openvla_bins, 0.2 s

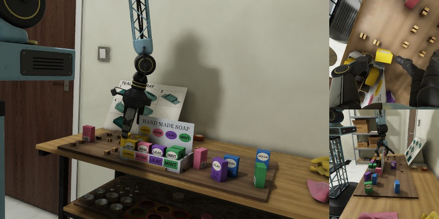R -154 83 1176, -27 94 19, 4 -19 98, 60, tips 0 -43 176, 30 122 159, 0 40 178, -30 125 157. Base. Camera 1155, 8 -99 -15

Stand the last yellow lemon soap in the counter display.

127 139 129 128 131 128 97 128 127 128 128 128 128 128 129 128 128 129 127 128 128 128
